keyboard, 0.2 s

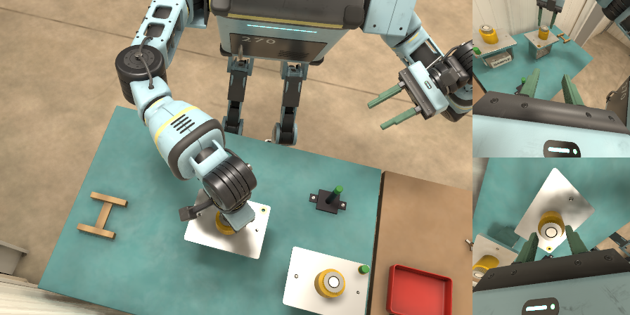R 13 825 215, 1 100 -1, -61 1 80, 54. L 340 724 416, -81 47 -34, -42 -7 91, 44. Base. Camera 1036, 3 92 39, 100 -4 0

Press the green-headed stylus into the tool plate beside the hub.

R> a2 r15 s1 k6 l2 L> a3 f34 s31 i1 q3 l4
